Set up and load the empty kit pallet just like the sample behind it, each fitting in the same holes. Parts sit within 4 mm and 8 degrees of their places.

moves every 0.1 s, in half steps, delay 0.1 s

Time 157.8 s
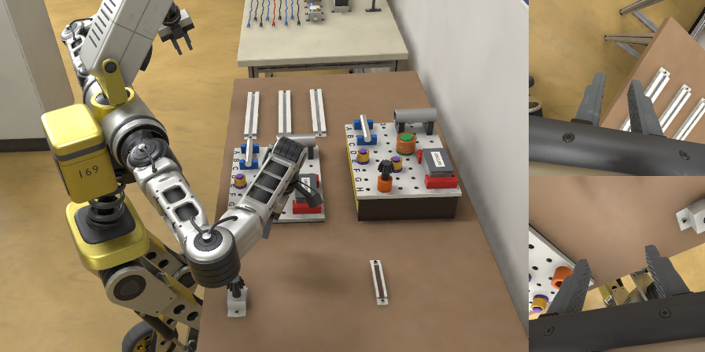C538 R489718478475596510465501406061e465672411 L425692668515594531592475531026e349667644

R446508385505520516500e360508473
R450508395505518516500e377472485
R464506420503514512500e418456494
R479506449500508506500e450466499
R491504474500504502500e478482501
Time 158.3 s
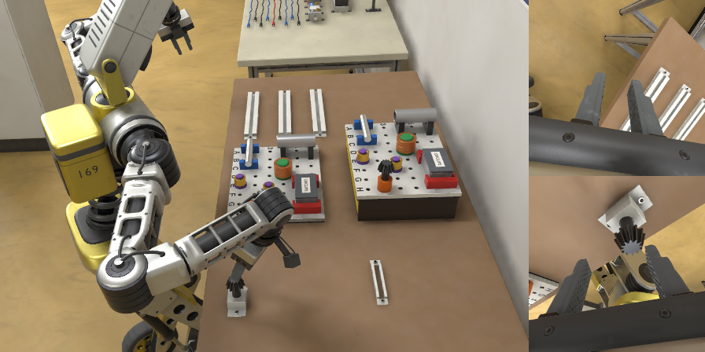C538 R476720450466592521449501414061e431673405 L424692668515594531592475531026e349667644

R497502490
hold
hold
R494516504e500486500
R488532509500498500500e496478500
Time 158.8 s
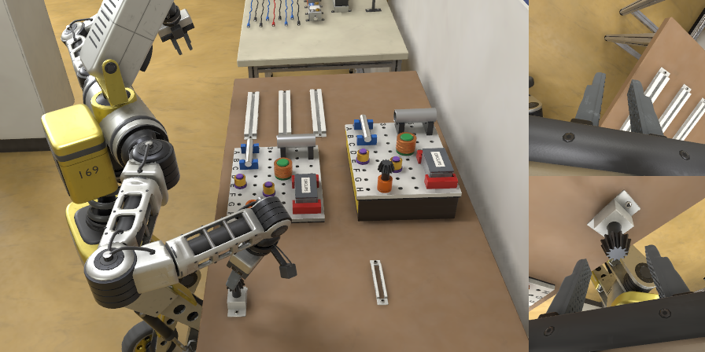C538 R474720447465591521448500415061e428671405 L425692668515594531592475531026e350667644

R483546513e494482500
R481550513
R484540509
R490524505500500500460
R496510502500500500460
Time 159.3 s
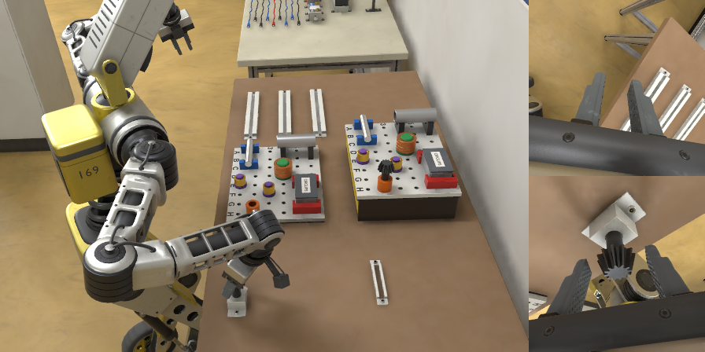C538 R470731450465591521449500414061e427667405 L425692668515594531592475531026e350668644

R498502502500500500460
R500500500500500500490
R500498500500500500490
R500482500500500500490
R500462500
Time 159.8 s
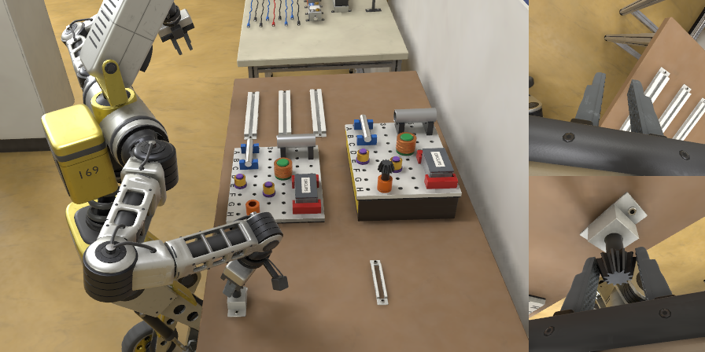C538 R470732450465591521449500414041e427667405 L425692668515594531592475531026e350668644

R500438502e490502501
R502424506e500504500 Le498498500
R514436533e530506496
R527458565
R537476600
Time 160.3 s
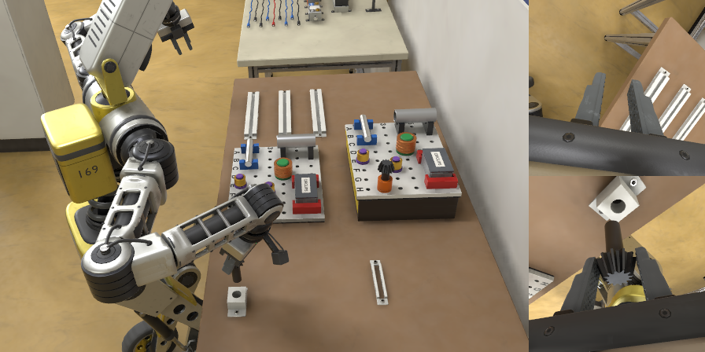C538 R472716455465591521449500414041e428667405 L424692668515594531592475531026e349667644

R541488626
R533496636
R525500637
R515504635
R507506634502502500500
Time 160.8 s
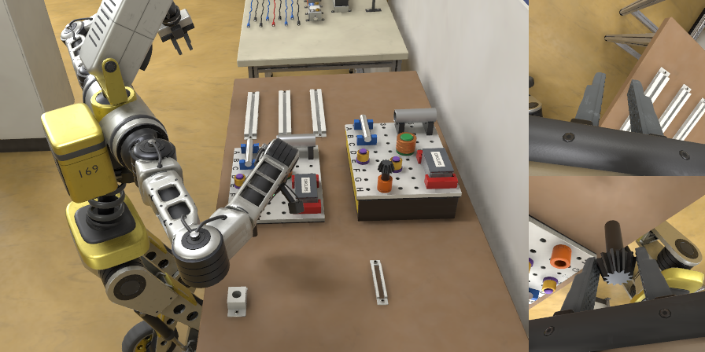C538 R480714489465591520449499414041e464668411 L425692668515594531592475531026e349667644

R497508630
R490510619
R489512591e568508572
R491510557e539500548
R497504526
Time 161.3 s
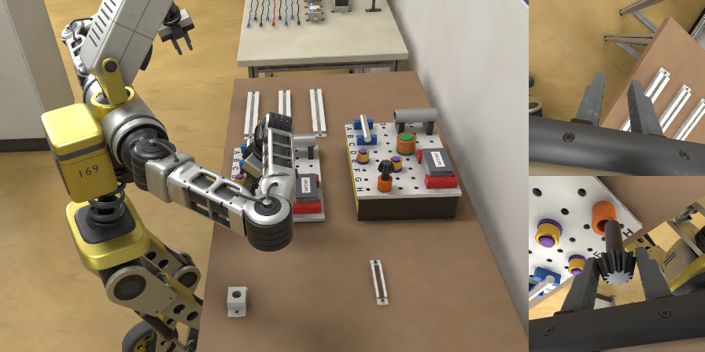C538 R478717518465591521449499414041e492671433 L425692668515594531592475531026e349667644

R500500508
hold
hold
R502510500
R502520498498502500500
R500526498
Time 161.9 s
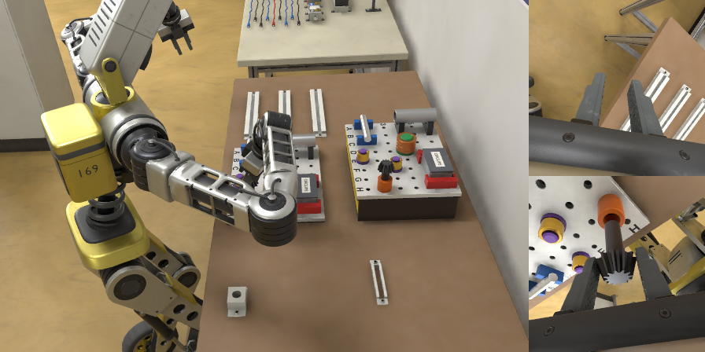C538 R478718520465591521448500414041e495671436 L425692668515594531592475531026e349667644

R500526500500500500500
R500528500
R500526500
R500518500
R500512500
